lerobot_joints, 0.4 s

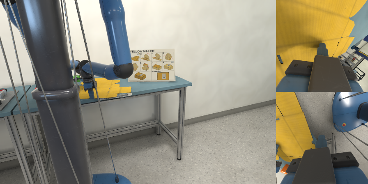R joints -50 -18 111 -9 -86 140, 279 -28 881, 19 0 -98, -98 -1 -19, 0. L joints -10 21 58 36 -76 2, 544 8 871, 0 -58 -82, 0 -82 58, 0. Torso joints 811. Base. Camera -806 -338 1302, 94 0 -34, -1 -100 -4
{"right_j1.pos": -50.2, "right_j2.pos": -17.7, "right_j3.pos": 111.0, "right_j4.pos": -8.6, "right_j5.pos": -86.5, "right_j6.pos": 139.9, "right_grip.pos": 0, "left_j1.pos": -9.8, "left_j2.pos": 21.3, "left_j3.pos": 57.7, "left_j4.pos": 35.9, "left_j5.pos": -75.5, "left_j6.pos": 1.8, "left_grip.pos": 0, "t1.pos": 811.3, "forward.pos": 0.0, "left.pos": 0.0, "turn_left.pos": 0.0}

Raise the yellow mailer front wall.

{"right_j1.pos": -50.0, "right_j2.pos": -17.7, "right_j3.pos": 111.1, "right_j4.pos": -8.5, "right_j5.pos": -86.5, "right_j6.pos": 139.7, "right_grip.pos": 0, "left_j1.pos": -11.2, "left_j2.pos": 19.7, "left_j3.pos": 58.7, "left_j4.pos": 35.8, "left_j5.pos": -74.1, "left_j6.pos": 2.7, "left_grip.pos": 0, "t1.pos": 811.1, "forward.pos": 0.1, "left.pos": 0.1, "turn_left.pos": 0.0}
